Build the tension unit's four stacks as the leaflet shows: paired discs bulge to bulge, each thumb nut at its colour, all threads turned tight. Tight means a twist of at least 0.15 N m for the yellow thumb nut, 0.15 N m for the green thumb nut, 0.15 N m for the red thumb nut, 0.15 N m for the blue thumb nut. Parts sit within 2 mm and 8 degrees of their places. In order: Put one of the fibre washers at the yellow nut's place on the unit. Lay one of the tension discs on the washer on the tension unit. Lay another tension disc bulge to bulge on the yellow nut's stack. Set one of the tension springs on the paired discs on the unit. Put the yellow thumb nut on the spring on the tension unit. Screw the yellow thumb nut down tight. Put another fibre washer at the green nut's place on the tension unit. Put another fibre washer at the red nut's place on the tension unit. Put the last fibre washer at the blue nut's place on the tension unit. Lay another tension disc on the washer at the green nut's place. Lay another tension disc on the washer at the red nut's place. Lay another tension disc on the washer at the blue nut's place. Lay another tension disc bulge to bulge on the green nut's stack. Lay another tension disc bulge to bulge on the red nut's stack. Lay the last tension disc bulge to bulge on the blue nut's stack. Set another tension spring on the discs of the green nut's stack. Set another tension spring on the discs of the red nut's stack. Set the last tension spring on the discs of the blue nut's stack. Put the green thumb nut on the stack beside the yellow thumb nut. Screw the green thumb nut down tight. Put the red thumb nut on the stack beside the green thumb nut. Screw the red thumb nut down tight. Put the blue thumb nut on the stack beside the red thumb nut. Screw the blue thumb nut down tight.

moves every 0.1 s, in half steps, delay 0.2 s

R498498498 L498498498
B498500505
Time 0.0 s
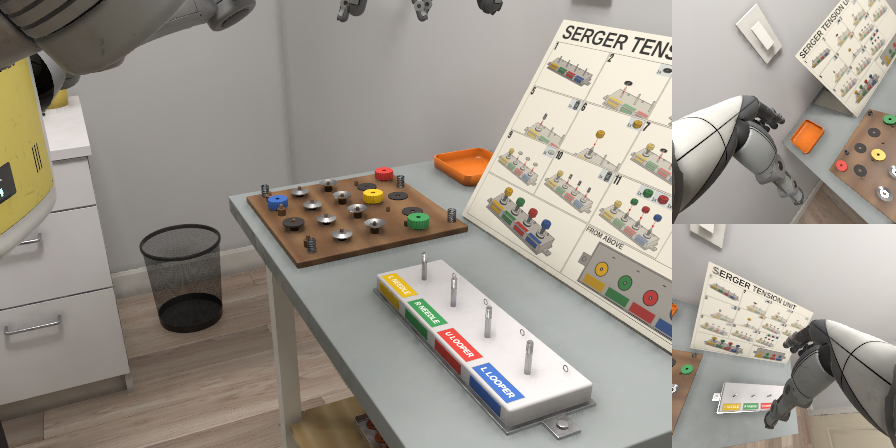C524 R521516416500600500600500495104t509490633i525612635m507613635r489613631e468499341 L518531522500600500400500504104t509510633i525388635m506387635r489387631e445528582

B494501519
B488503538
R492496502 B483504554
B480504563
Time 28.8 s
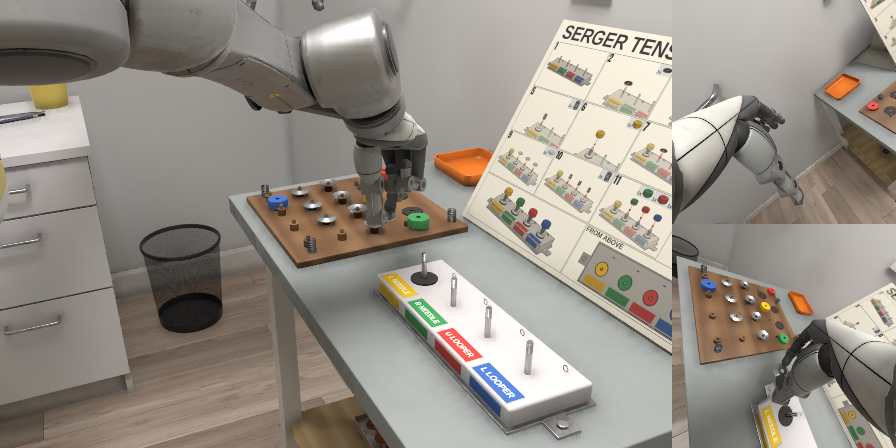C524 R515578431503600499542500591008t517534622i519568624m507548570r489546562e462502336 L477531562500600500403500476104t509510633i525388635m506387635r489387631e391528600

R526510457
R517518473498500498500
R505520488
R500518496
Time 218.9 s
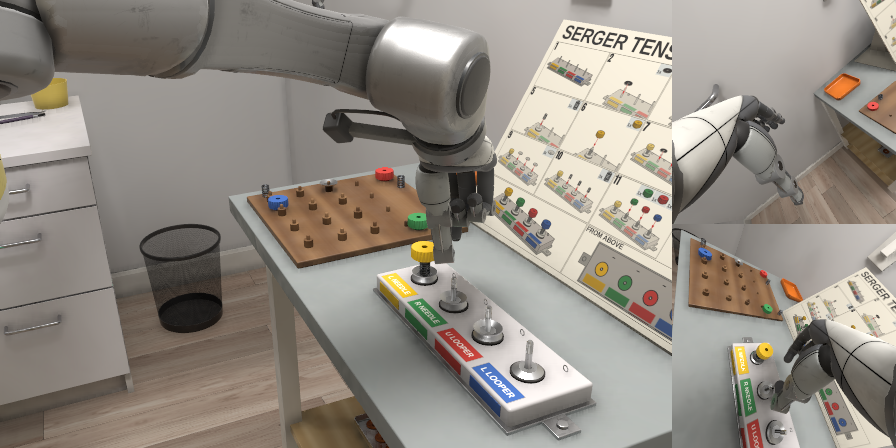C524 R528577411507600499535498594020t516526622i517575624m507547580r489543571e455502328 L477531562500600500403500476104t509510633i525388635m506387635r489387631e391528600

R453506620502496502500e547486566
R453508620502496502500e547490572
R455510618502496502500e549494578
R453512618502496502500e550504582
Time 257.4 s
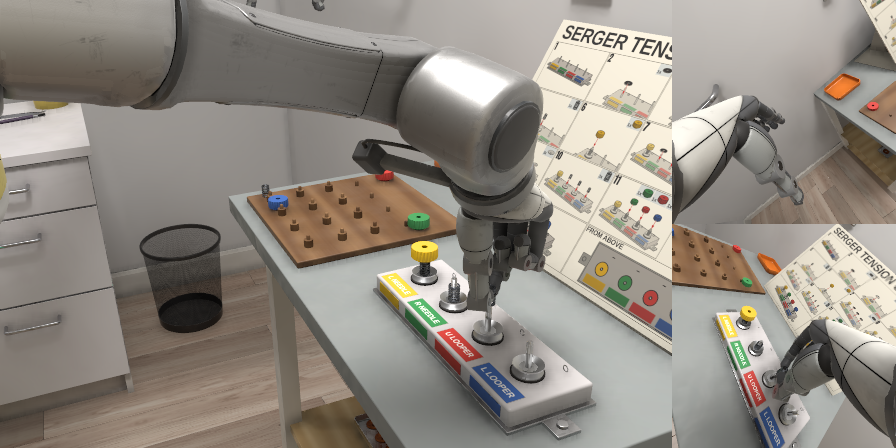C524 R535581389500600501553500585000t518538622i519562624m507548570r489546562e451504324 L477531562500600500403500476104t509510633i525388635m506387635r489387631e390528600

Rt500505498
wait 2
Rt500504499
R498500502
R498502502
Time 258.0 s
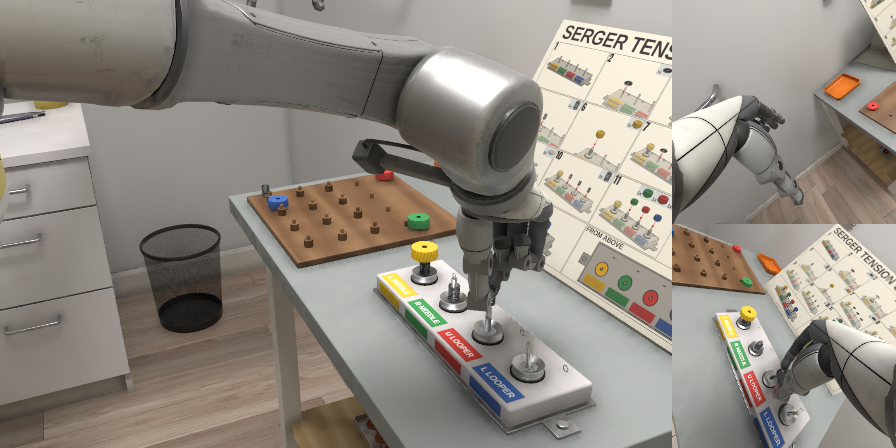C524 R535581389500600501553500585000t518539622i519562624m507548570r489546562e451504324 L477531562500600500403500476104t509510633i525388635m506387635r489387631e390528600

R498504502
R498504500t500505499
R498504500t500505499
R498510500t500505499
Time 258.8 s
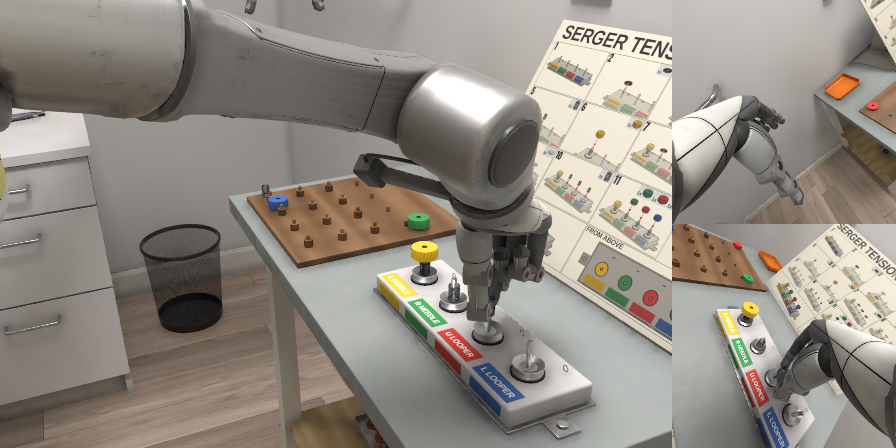C524 R536584389500600500553500585000t518538622i519562624m507548570r489546562e452505324 L477531562500600500403500476104t509510633i525388635m506387635r489387631e390528600

R498516500t500504499
R498508500t500504499
Rt500505498
Rt500505498
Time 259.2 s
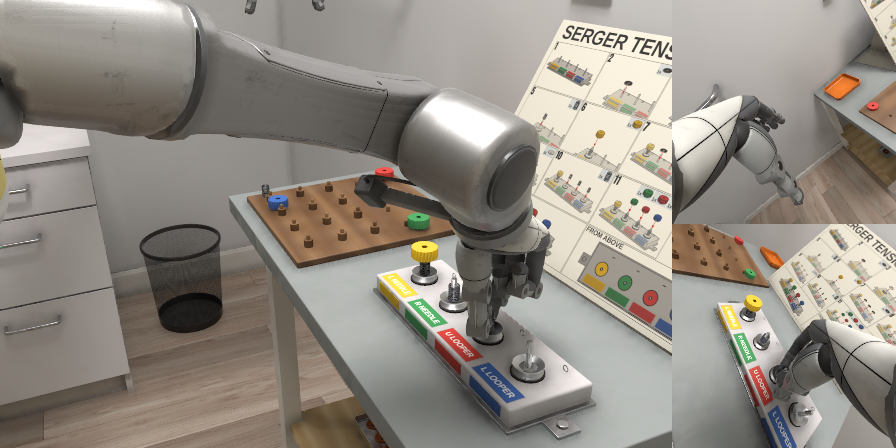C524 R536588389500600501553500585000t518538622i519562624m507548570r489546562e453507325 L477531562500600500403500476104t509510633i525388635m506387635r489387631e390528600

Rt500505498
Rt500503499i501496498
Rt500501500i500499500
Rt500499500i500501500
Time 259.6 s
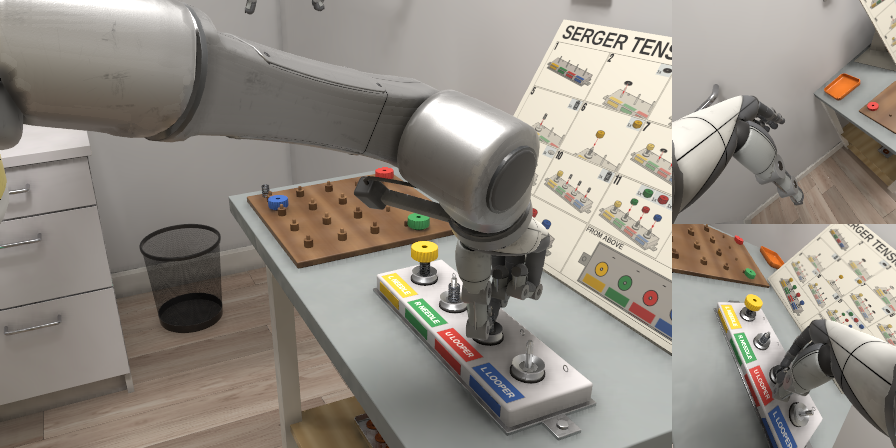C524 R536588389500600501553500585000t518539622i519562624m507548570r489546562e453507325 L477531562500600500403500476104t509510633i525388635m506387635r489387631e390528600

hold
Rt500499500i500501500
Rt500499500i500501500
Rt500497500i500503500
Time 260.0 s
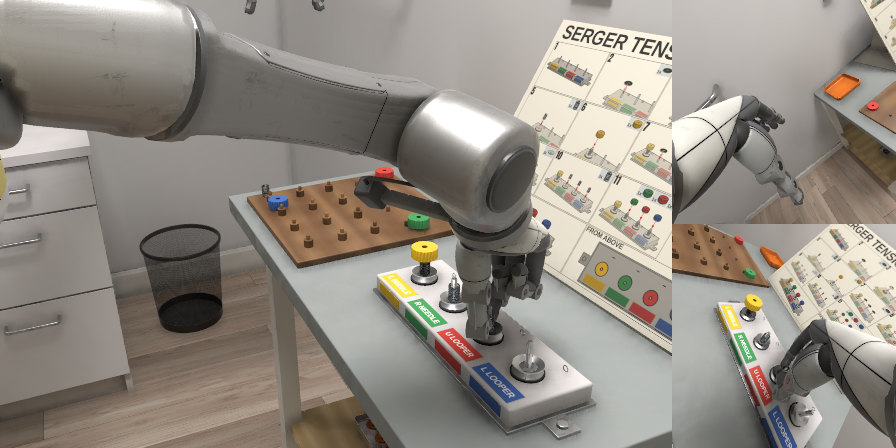C524 R536588389500600501553500585002t517537622i519564624m507548570r489546562e453507325 L477531562500600500403500476104t509510633i525388635m506387635r489387631e390528600

Rt499494500i499507499m500499503r500499503
Rm500499506r500499505
Ri499503500m499500507r500499506
Rt500499500m499500506r500499505
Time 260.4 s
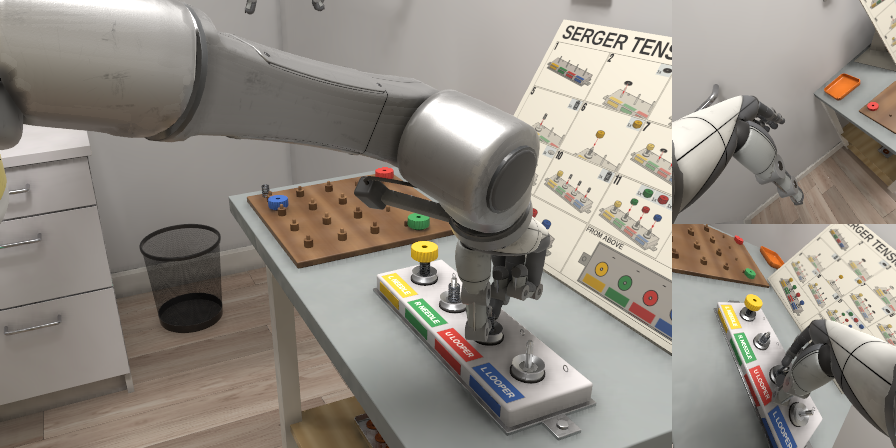C524 R536588389500600501553500585007t517534622i519567624m507547570r489545563e453507325 L477531562500600500403500476104t509510633i525388635m506387635r489387631e390528600

Rm500500504r500499504
R498494500
R498480500m500500502e502490506
R498464500r500500501
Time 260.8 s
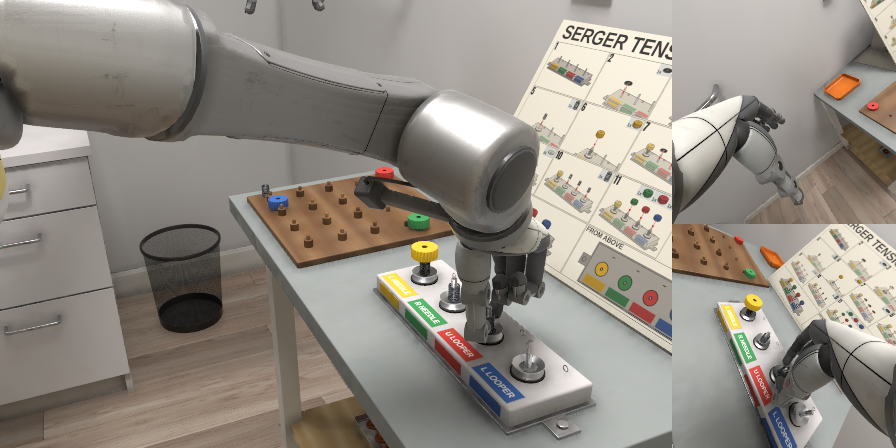C524 R536588389500600501553500585011t516531622i518571624m507547579r489543570e453507325 L477531562500600500403500476104t509510633i525388635m506387635r489387631e390528600

R496450502500502500500
R490446510
R476458535500504500500
R459476562500506500500
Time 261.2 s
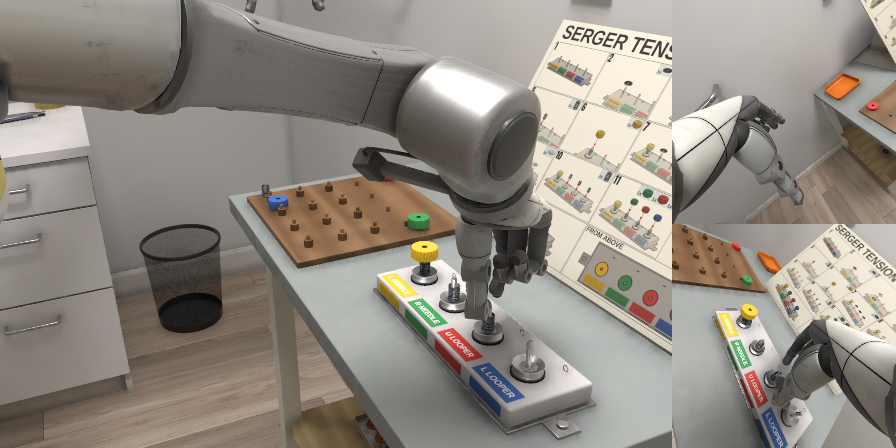C524 R535582389500600501554499584011t516531622i518571624m507546580r489543571e452504324 L477531562500600500403500476104t509510633i525388635m506387635r489387631e390528600

R446490586500506500500e507476518
R436498603500508500500
R431502611500508500500
R427504613500508502500
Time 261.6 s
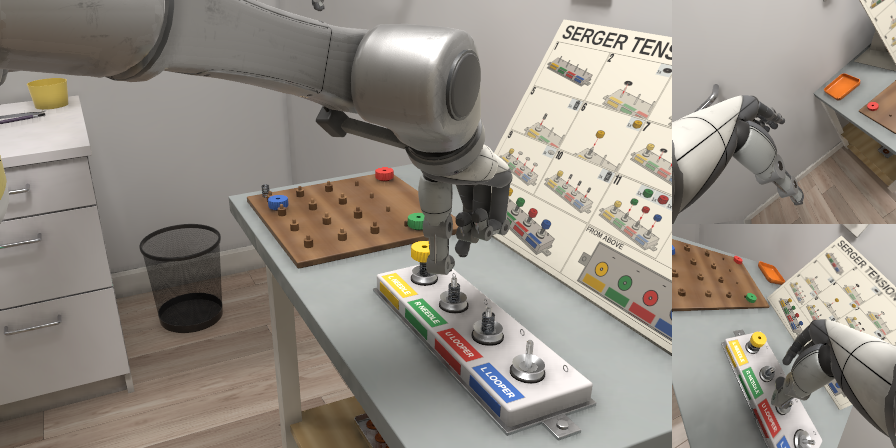C524 R527577403500600500557500582011t516531622i518571624m507546580r489543571e450500325 L477531562500600500403500476104t509510633i525388635m506387635r489387631e391528600

R427504611500510500500
R429506611502510500500
R429508613502510500500e554512554
R429512613502510500500e561514567
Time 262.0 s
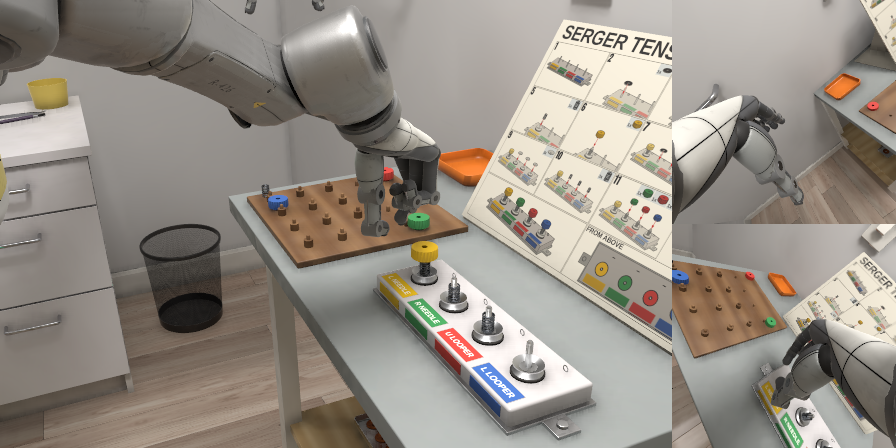C524 R513578426500600499563501578011t516531622i518571624m507546580r489543571e456498331 L477531562500600500403500476104t509510633i525388635m506387635r489387631e391528600

R429512613502510500500e563516577
R429514611502508500500e564518589
R429512611502508500500
R429512611502510500500
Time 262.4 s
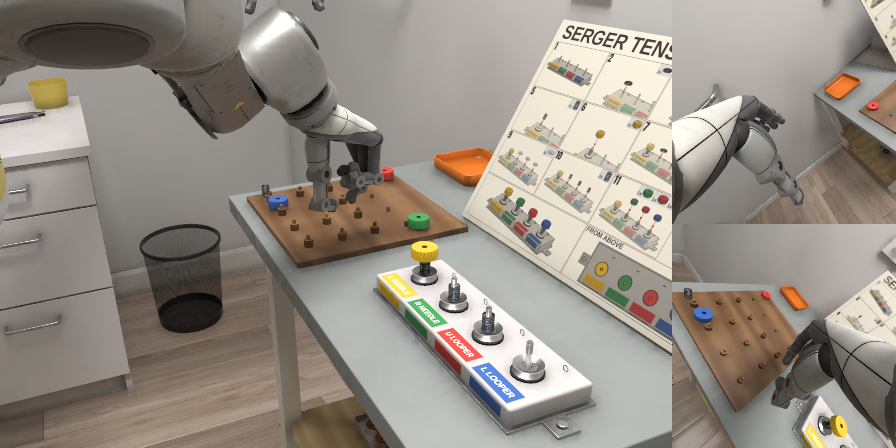C524 R499580449500600499568501574011t516531622i518571624m507546580r489543571e468501344 L477532562500600500403500476104t509510633i525388635m506387635r489387631e391528600

R429512609502510500500
R429512609500508500500e544512632
R434512603500508500500e530506637
R440512593500508500500e520506625
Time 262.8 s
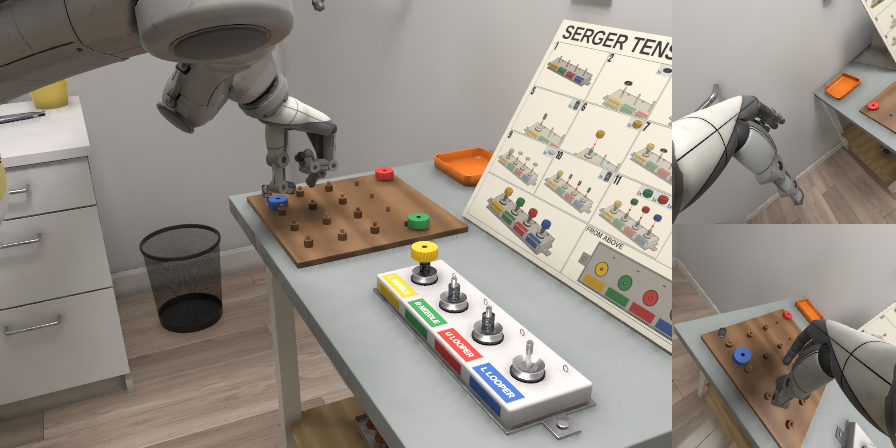C524 R485583472500600500572500569011t516531622i518571624m507546580r489543571e480505367 L477532562500600500403500476104t509510633i525388635m506387635r489387631e391528600

R449512576502506500500e511512604
R459510560502504500500
R474514537
R485518519500502500500
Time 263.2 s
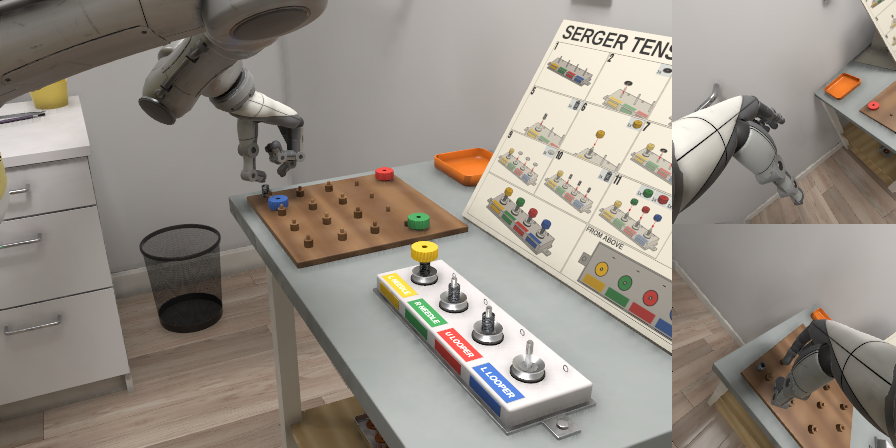C524 R473586491500600499576501565011t516531622i518571624m507546580r489543571e484505393 L477532563500600500403500476104t509510633i525388635m506387635r489387631e391528600

hold
R498504500
R500500498502500500500
hold
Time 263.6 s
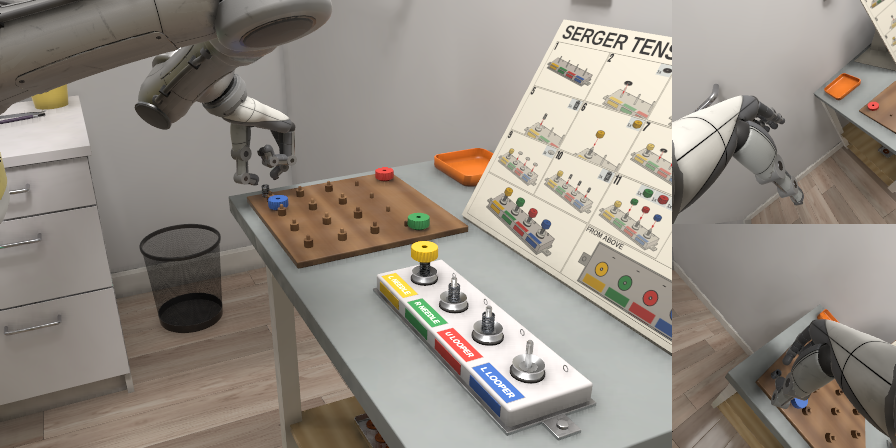C524 R471589495500600499577501564011t516531622i518571624m507546580r489543571e485508401 L477532562500600500403500476104t509510633i525388635m506387635r489387631e391528600

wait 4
R498498496
R498498494
hold
hold
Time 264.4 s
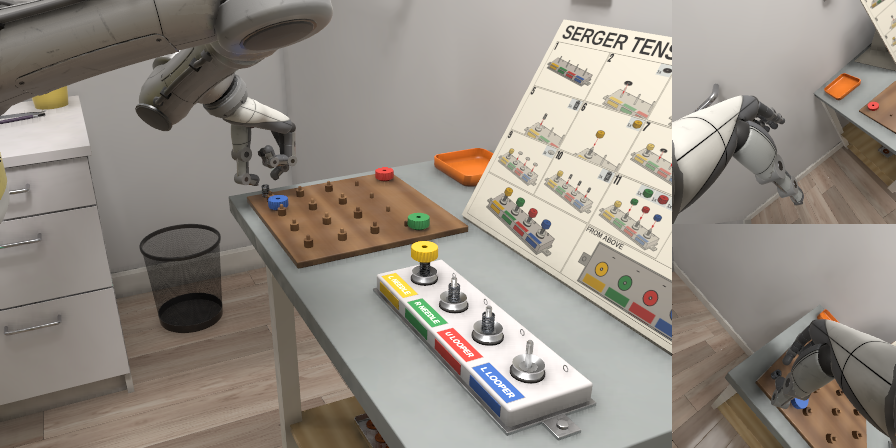C524 R471589495500600500577500564011t516531622i518571624m507546580r489543571e485509400 L477532563500600500403500476104t509510633i525388635m506387635r489387631e391528600

hold
R500510500
R502520500
R502524498
R500518496
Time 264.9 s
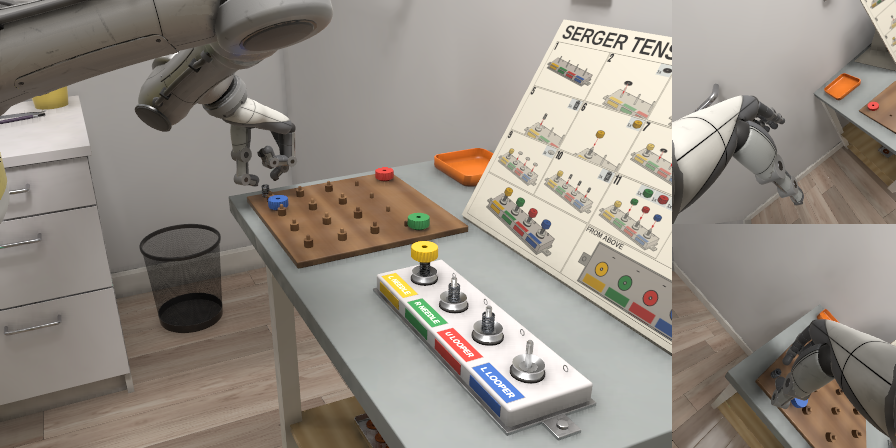C524 R471590495500600500577500564011t516531622i518571624m507546580r489543571e485509400 L477532563500600500403500476104t509510633i525388635m506387635r489387631e391528600

R498510498
hold
hold
hold
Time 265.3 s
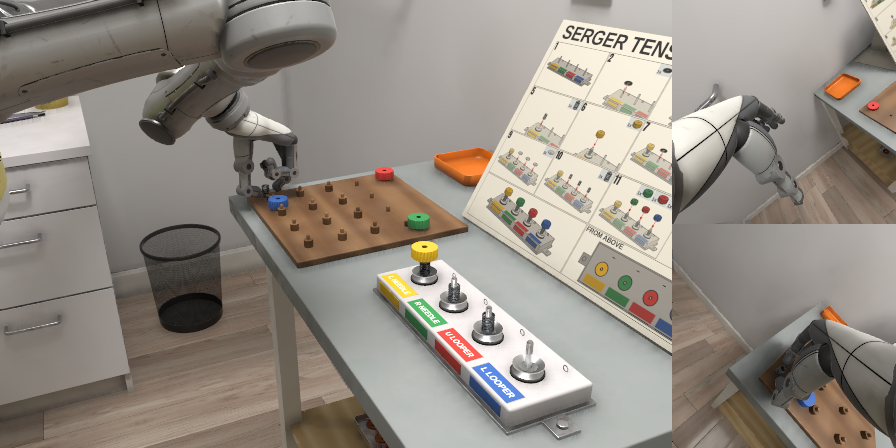C524 R471594495500600500577500564011t516531622i518571624m507546580r489543571e486513401 L477532562500600500403500476104t509510633i525388635m506387635r489387631e391528600

hold
Rt501503500i501496499
R498498500t501505500i501494499
Ri501495500
R498498500t501505500i500496500
Rt501504500i500496500
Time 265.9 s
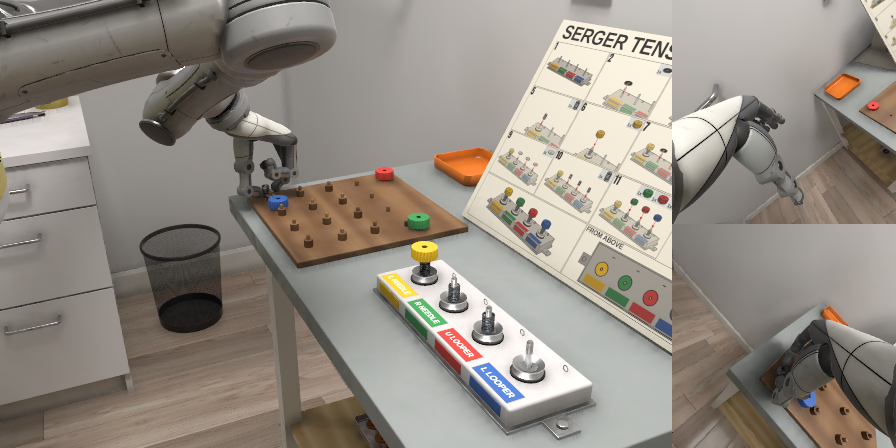C524 R471594495500600500577500564007t517533622i519567623m507546580r489543571e486513401 L477532563500600500403500476104t509510633i525388635m506387635r489387631e391528600

Rt500504500i500495500
Rt500501500i500499500
R498500498t500503499i501497498m500501499r500500499
Rt500504498i501496497m500500496r500500497
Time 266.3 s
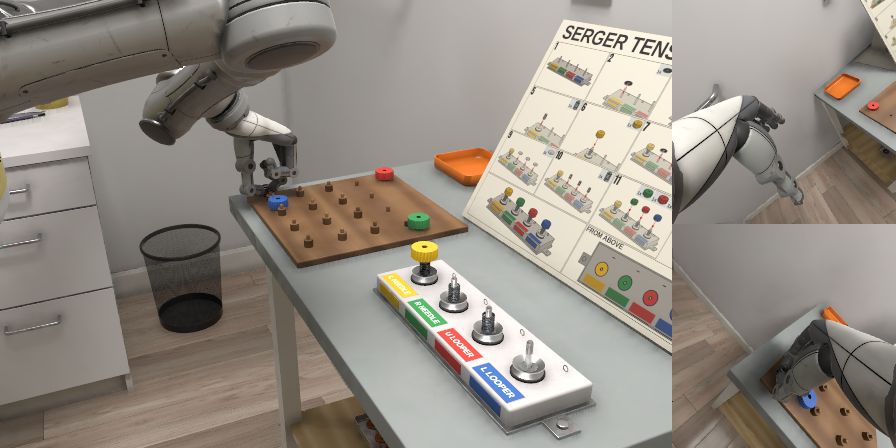C524 R471594495500600500577500564001t518538622i519564624m507546580r489543571e486513401 L477532563500600500403500476104t509510633i525388635m506387635r489387631e391528600

Rt501505498i501494497
R498496498t500505499m500500497r500500497
R498490498t500505499i500496499m500500497r500500497
R500482498t500505499m500500497r500500497
